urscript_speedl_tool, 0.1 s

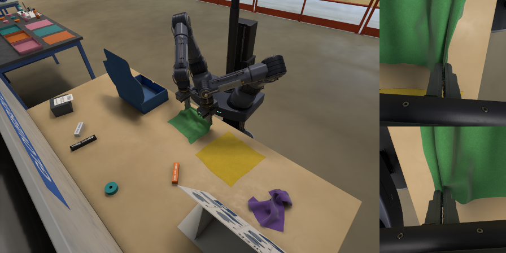R -61 809 1004, 9 99 8, -76 12 -64, 2. L 57 808 863, 10 99 9, 76 -13 64, 2. Base. Camera 1675, -4 70 71, 100 6 0

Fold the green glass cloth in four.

speedl(in_tool([0.007, 0.046, -0.026, 0.19, -0.01, -0.01]), a=5) # right
rq_move(255) # right
speedl(in_tool([0.002, -0.043, -0.022, -0.16, -0.08, -0.01]), a=5) # left
rq_move(248) # left
set_base([0.000, 0.000, 0.00])
